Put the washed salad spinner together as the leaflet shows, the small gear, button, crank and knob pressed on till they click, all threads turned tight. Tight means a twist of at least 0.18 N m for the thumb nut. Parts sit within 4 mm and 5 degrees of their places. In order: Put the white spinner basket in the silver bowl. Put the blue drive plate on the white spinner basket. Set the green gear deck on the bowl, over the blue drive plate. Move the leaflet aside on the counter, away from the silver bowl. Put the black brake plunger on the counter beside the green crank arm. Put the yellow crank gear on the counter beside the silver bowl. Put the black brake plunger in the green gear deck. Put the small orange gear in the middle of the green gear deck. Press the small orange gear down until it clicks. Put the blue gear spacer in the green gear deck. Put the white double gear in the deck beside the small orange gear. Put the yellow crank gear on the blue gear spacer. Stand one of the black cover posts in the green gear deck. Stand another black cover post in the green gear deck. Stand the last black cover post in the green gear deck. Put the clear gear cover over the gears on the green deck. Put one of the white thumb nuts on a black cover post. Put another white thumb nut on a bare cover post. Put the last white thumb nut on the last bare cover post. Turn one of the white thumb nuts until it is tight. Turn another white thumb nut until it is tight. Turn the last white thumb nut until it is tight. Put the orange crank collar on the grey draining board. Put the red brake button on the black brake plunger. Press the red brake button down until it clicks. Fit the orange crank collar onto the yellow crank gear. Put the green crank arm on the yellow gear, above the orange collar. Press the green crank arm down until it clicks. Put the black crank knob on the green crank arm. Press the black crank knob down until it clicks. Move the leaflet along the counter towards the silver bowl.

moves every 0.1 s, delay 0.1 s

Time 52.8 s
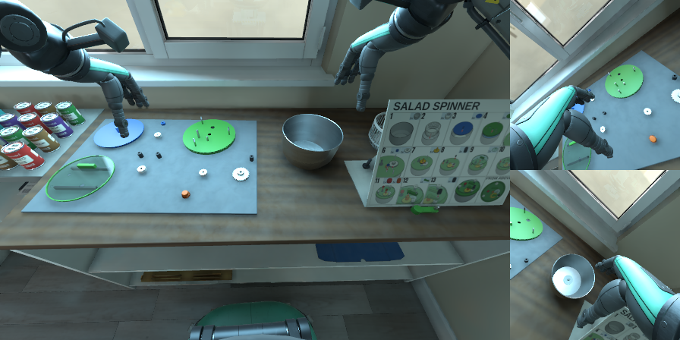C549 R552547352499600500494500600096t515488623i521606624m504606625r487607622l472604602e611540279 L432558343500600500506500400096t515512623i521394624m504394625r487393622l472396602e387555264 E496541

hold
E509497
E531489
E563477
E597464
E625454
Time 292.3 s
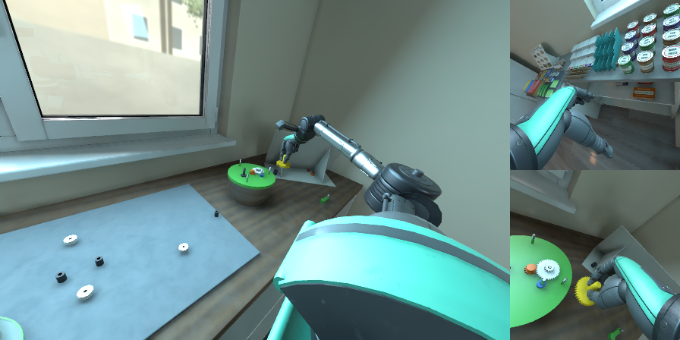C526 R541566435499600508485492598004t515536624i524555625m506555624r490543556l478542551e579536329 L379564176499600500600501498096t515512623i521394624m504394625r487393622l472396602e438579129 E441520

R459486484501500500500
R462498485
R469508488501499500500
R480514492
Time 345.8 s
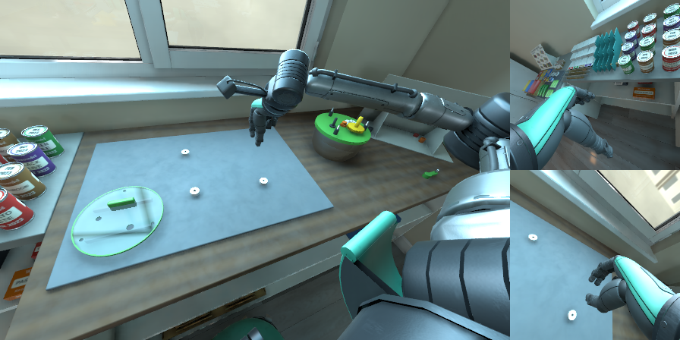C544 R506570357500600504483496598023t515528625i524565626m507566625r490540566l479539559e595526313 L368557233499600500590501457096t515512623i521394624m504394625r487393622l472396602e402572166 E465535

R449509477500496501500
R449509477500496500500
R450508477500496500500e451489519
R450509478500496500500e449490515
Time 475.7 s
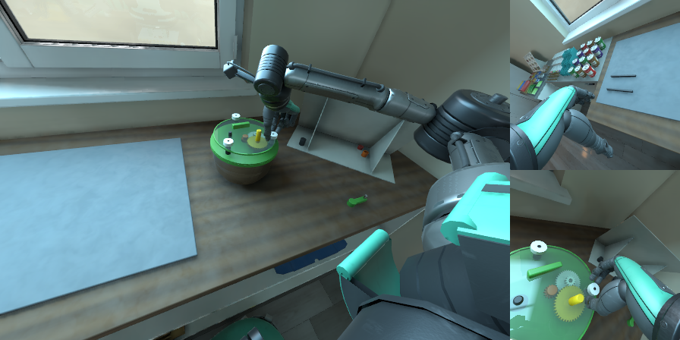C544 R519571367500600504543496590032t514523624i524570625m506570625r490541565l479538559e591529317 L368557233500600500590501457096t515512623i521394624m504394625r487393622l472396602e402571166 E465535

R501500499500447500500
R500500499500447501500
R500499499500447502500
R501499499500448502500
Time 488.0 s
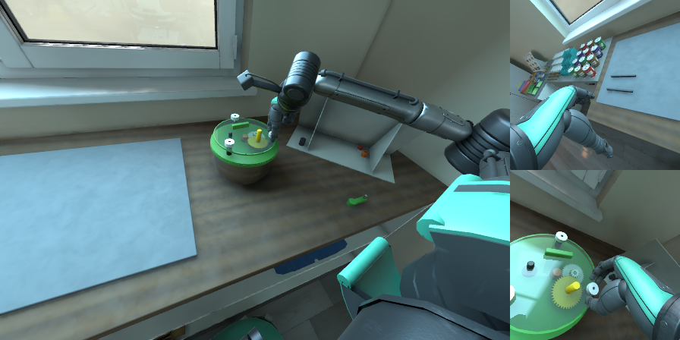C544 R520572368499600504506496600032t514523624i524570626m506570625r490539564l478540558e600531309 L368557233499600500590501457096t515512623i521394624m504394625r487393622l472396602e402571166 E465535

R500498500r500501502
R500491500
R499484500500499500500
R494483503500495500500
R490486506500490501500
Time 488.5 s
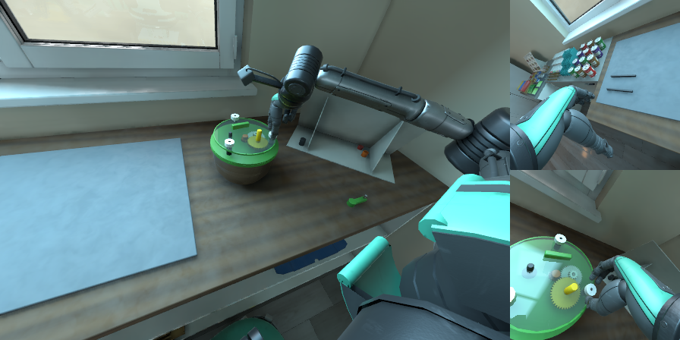C544 R520568368499600503505497600032t514523624i524570626m506570625r490540566l479539560e599531309 L368557233499600500590501457096t515512623i521394624m504394625r487393622l472396602e402571166 E465535

R488491507500485500500
R490494507500483500500
R491496506500481500500
R493497505500481501500
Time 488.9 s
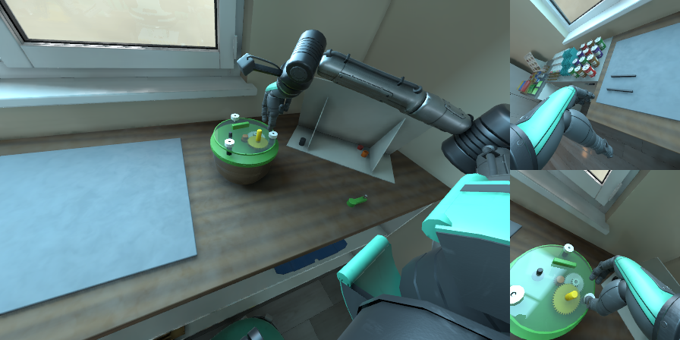C544 R516564370499600503486497599032t514523624i524570626m506570625r490540566l479539560e598530310 L368557233499600500590501457096t515512623i521394624m504394625r487393622l472396602e402571166 E465535

R493498505500481501500
R493498505500482501500
R493498505500481500500
R493499504500481500500
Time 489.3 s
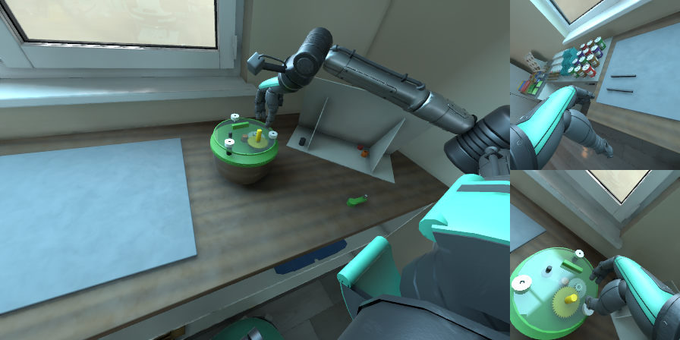C544 R512563373497600502460497592032t514523624i524570626m506570625r490540566l479539560e599531310 L368557233499600500590501457096t515512623i521394624m504394625r487393622l472396602e402571166 E465535

R493499504500481501500
R494499504500482501500
R494499504500482500500
R494499504500481500500
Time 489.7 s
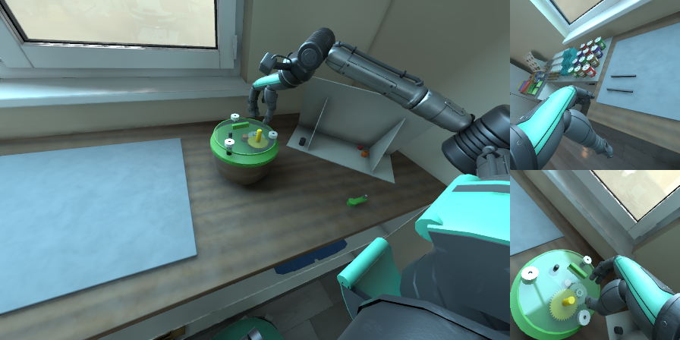C544 R509563374497600501437497578032t514523624i524570626m506570625r490540566l479539560e598531311 L368557233499600500590501457096t515512623i521394624m504394625r487393622l472396602e402571166 E465535

R493498504500481501500
R494498504500481501500
R494499504500481500500
R494500504500481500500
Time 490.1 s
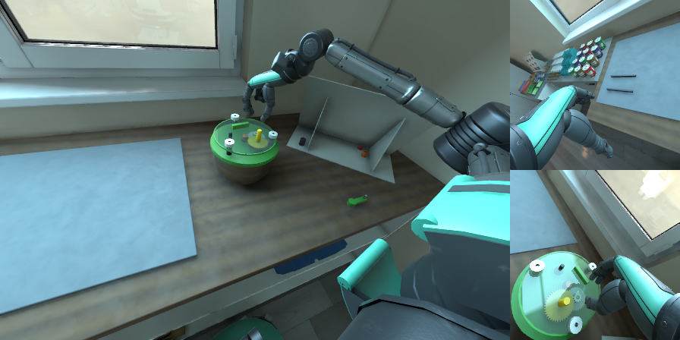C544 R507562376496600501419496558032t514523624i524570626m506570625r490540566l479539560e596531313 L368557233499600500590501457096t515512623i521394624m504394625r487393622l472396602e402571166 E465535

R494499504500481500500e490497508
R493499504500481500500
R493498504500481500500
R494500504500481500500
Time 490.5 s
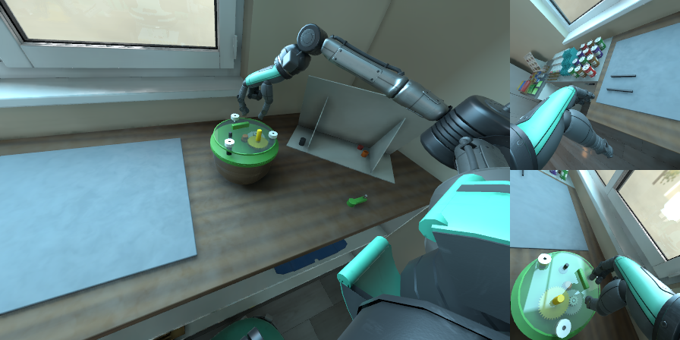C544 R504562378496600500406497534032t514523624i524570626m506570625r490540566l479539560e591530317 L368557233499600500590501457096t515512623i521394624m504394625r487393622l472396602e402571166 E465535

R494499504500482500500
R493500504500482500500
R493499504500481500500
R493499504500481500500
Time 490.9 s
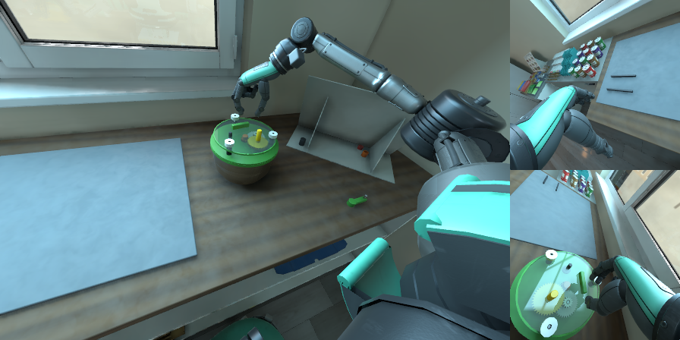C544 R501562379496600499400497508032t514523624i524570626m506570625r490540566l479539560e584531321 L368557233499600500590501457096t515512623i521394624m504394625r487393622l472396602e402571166 E465535

R493499505500481500500
R492500505500481500500
R491500505500481500500
R491500506500482500500
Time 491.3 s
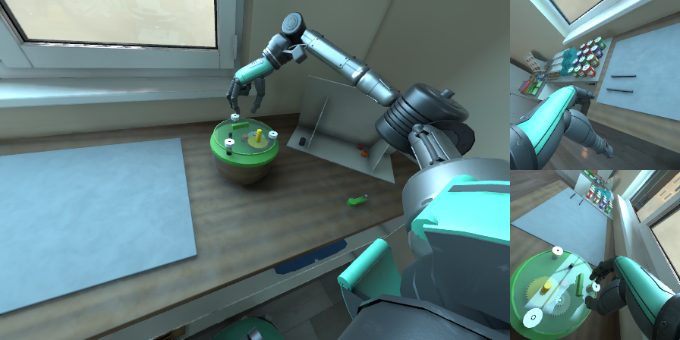C544 R498562381497600498402496480032t514523624i524570626m506570625r490540566l479539560e573531326 L368557233499600500590501457096t515512623i521394624m504394625r487393622l472396602e402571166 E465535

R490500507500482500500
R489501507500482500500
R489503506500487499500
R490504506501493499500
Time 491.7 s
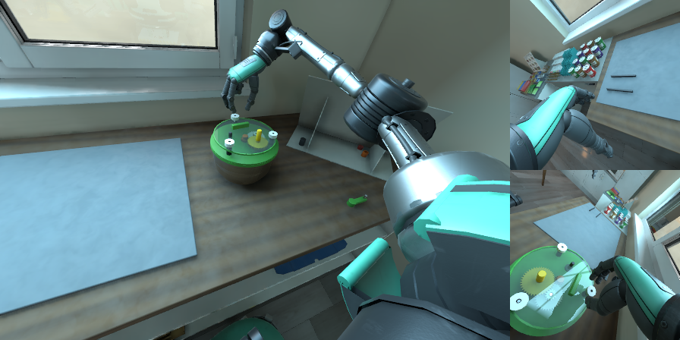C544 R494562384497600496411496455032t514523624i524570626m506570625r490540566l479539560e558530330 L368557233499600500590501457096t515512623i521394624m504394625r487393622l472396602e402571166 E465535

R494504503
R498502501500499500500
hold
R500499500
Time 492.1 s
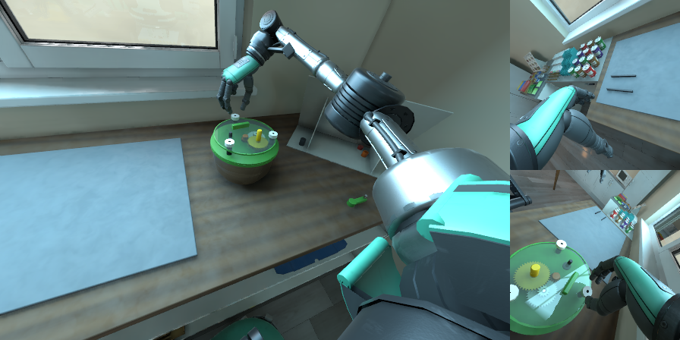C544 R491564385498600497414496449032t514523624i524570626m506570625r490540566l479539560e550529331 L368557233499600500590501457096t515512623i521394624m504394625r487393622l472396602e402571166 E465535

R500500500
R500505500
R500511500
R500515501e503503499
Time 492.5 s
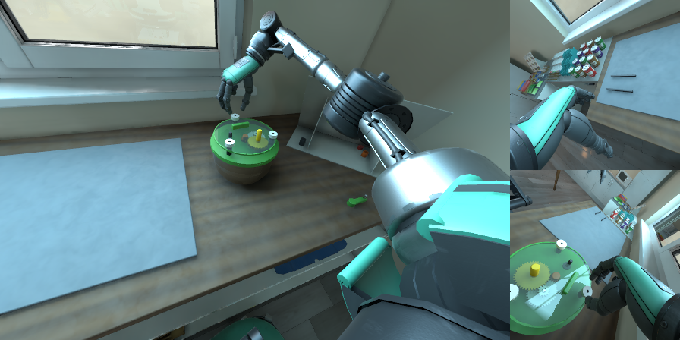C544 R491565385498600497414496449032t514523624i524570626m506570625r490540566l479539560e550530331 L368557233499600500590501457096t515512623i521394624m504394625r487393622l472396602e402571166 E465535

R500515501
R500512500
R500508499
R500504500
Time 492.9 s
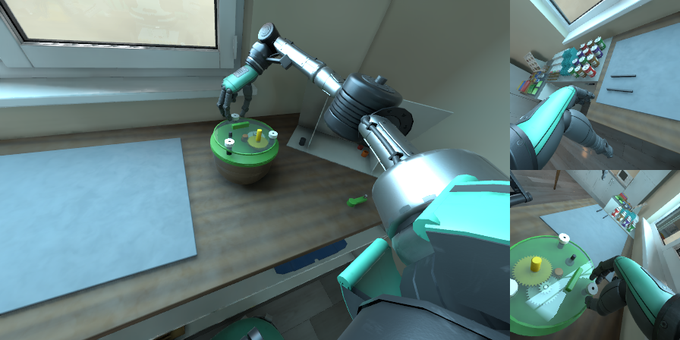C544 R491571386498600496414496449032t514523624i524570626m506570625r490540566l479539560e551531331 L368557233499600500590501457096t515512623i521394624m504394625r487393622l472396602e402571166 E465535

hold
R500500500
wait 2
R500501500
R500502500
hold
Rt501500501
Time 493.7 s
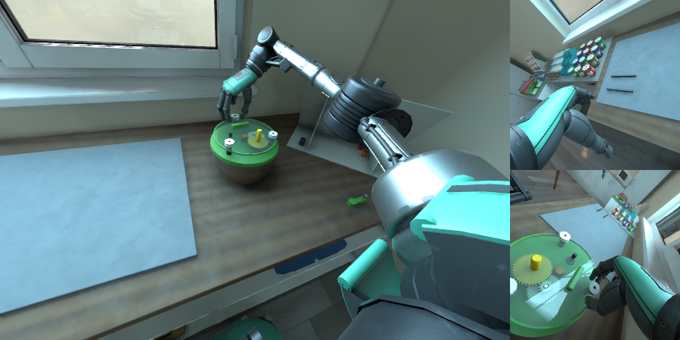C544 R491572386498600497414496449032t514523624i524570626m506570625r490540566l479539560e551532331 L368557233499600500590501457096t515512623i521394624m504394625r487393622l472396602e402571166 E465535

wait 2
R501499500t501503500i500496500m500497500
R501495500t501506500i500494500m500495500
R501495500t500506500i500494500m500495500
Rt500505500i500494500m500495500
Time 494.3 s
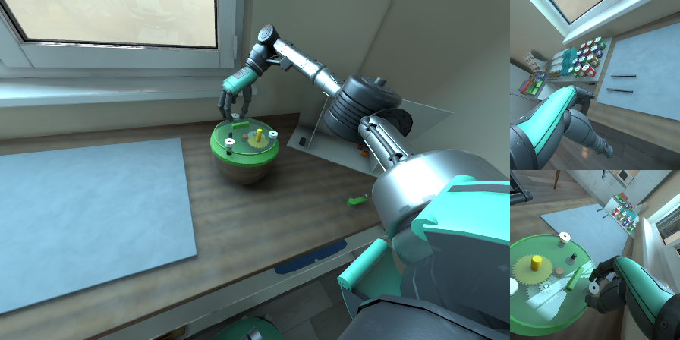C544 R491571386498600497414496449024t515527625i524566626m506567625r490540566l479539560e551531331 L368557233500600500590501457096t515512623i521394624m504394625r487393622l472396602e402571166 E465535

Rt500505500m500495500
Rt500505499i499496499m500498499
R500500500500503500500t501512496i498494497m500496497r500500498l500500498
R500500500501515500500t502520493i498490496m500493496r500500497l501500497
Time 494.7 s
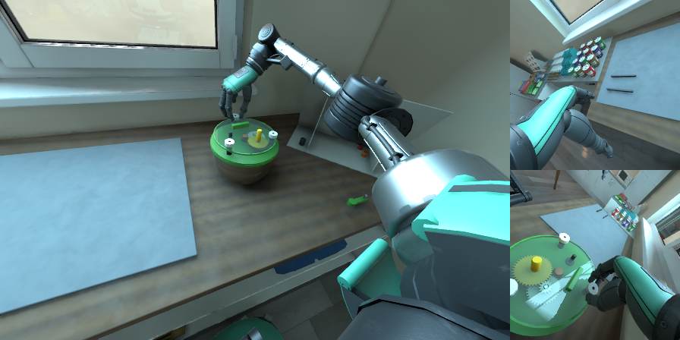C544 R491570386498600497414496449020t515529625i524563626m506564626r490540566l479539560e551531331 L368557233499600500590501457096t515512623i521394624m504394625r487393622l472396602e402571166 E465535

R501500500501530500500t502520493m500492497
R501499500500544500500i499489497m500491497r500500497l501501497
R501499499500552500500t503519494i498489497r500500497e557497484
R500500499500553501500l500500498
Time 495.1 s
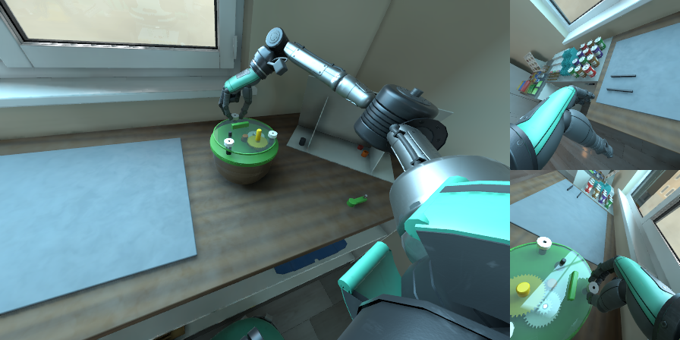C544 R491571386498600498400498494018t514531624i524563625m506564625r490540562l479539556e566533328 L368557233499600500590501457096t515512623i521394624m504394625r487393622l472396602e401571166 E465535

R499500499501552501500t504519494r500500497l500500498
R499500500501550501500
R499500500501549501500r500501497l500501498
R499500501501550500500
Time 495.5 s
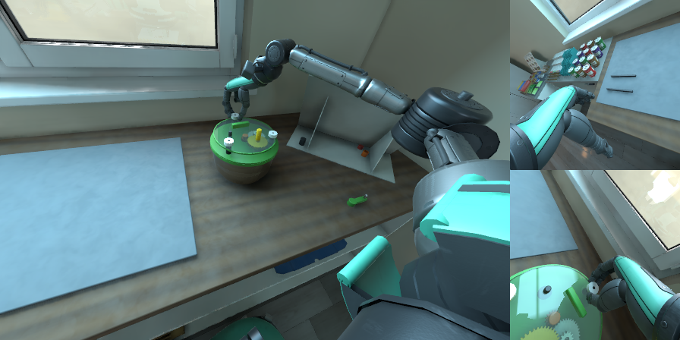C544 R491570386496600501421497562018t514530624i524562625m507563625r490540559l479540554e581531323 L368556233499600500590501457096t515512623i521394624m504394625r487393622l472396602e401571166 E465535

R499500501500553499500e487493506
R499500502501555499500r499501498l500501498
R500499502501556499500
R500499503501556499500e457492514
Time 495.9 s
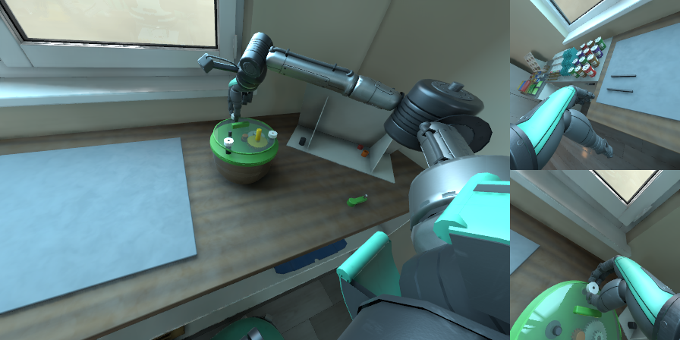C544 R491570386497600503484497599018t515530624i524562626m507563625r490541557l478541552e577528325 L368556233499600500590501457096t515512623i521394624m504394625r487393622l472396602e401571166 E465535

R500499503501556499500r500502499l500501499
R501498502501556499500
R501498502500556499500
R501499501500552499500t502510497i499495498m500496498r499500500e444496503
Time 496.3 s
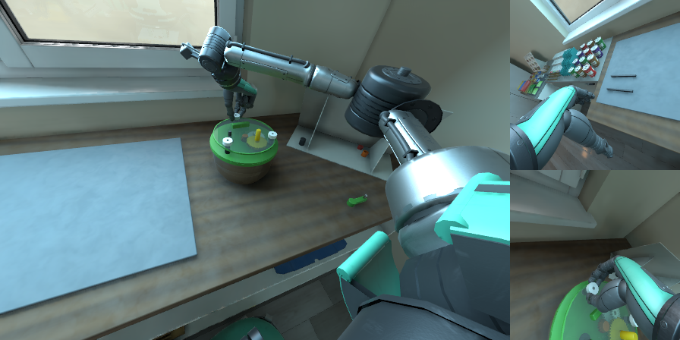C544 R491571387500600504559497580018t514530624i524562625m507563625r490543556l478542551e558527330 L368557233499600500590501457096t515512623i521394624m504394625r487393622l472396602e402571166 E465535

R500499500500546498500t501500500i500501500m500499500r500499500l500499500e450488497
R501498500500533499500t501499500m500501500e461487497
R500498500500516499500t501498500i500502500m500501500
Rt501498500i500502500m500502499
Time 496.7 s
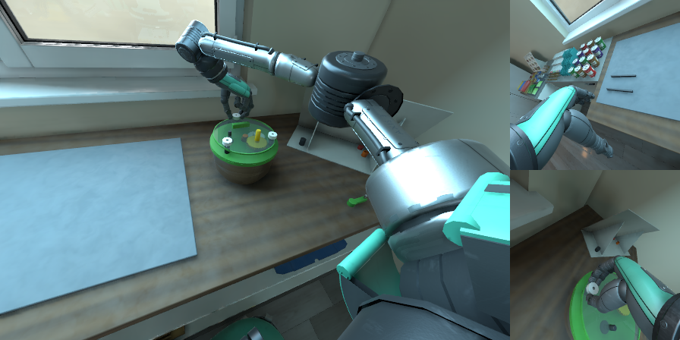C544 R492571387502600503593497536021t514528625i524563625m507565625r490542556l478541551e539524330 L368557233499600500590501457096t515512623i521394624m504394625r487393622l472396602e402571166 E465535

Rt500498500i500503500m500502499
Rt500496500i500506500m500505500r500499502l501499503
Rm500504501r500499506
Rr500499505l501499506
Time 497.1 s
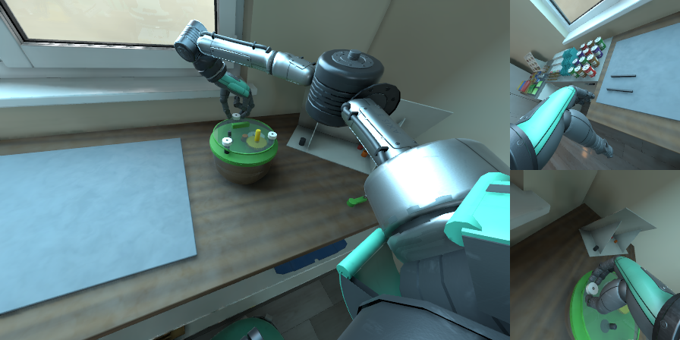C544 R491570387503600503593496535028t515525624i524568625m507568625r490541557l478540552e538523329 L368557233499600500590501457096t515512623i521394624m504394625r487393622l472396602e402571166 E465535

R501499500500499500500l500499504
R501499500500487500500r500499505e515491500
R501499500499470500500l500500502
R501499499499454500500r500500504e548489500
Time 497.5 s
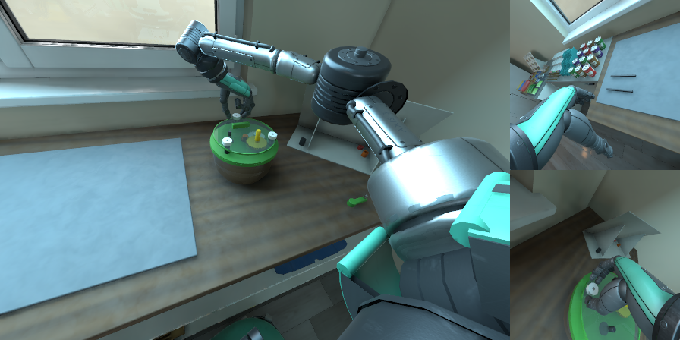C544 R492570387503600503588496547032t515523624i524570625m507570625r490540563l478539557e540522330 L368557233500600500590501457096t515512623i521394624m504394625r487393622l472396602e402571166 E465535

R501500499499445501500l501500502
R500500498499441501500
R500499498500439501500
R500499498500439501500l500500501
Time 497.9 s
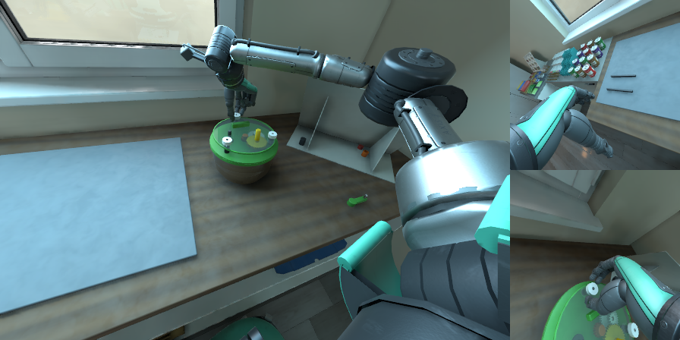C544 R491570387500600503530497595032t515523624i524570625m507570625r490540566l479539559e561520328 L368556233500600500590501457096t515512623i521394624m504394625r487393622l472396602e401571166 E465535

R501499499500439501500
R501499500500443501500e533508487
R501499500500447501500
R501499500500451502500
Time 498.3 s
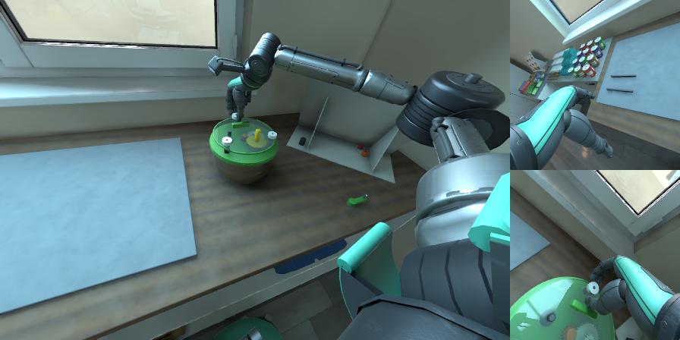C544 R491570386498600502449497586032t515523624i524570625m507570625r490540566l478539559e579525323 L368556233499600500590501457096t515512623i521394624m504394625r487393622l472396602e401571166 E465535

R501500501499452502500
R501499501499453501500t500501500i500499500m500498500
R500498501499451501500t500505500i500495500m500494500
R500499501499449501500
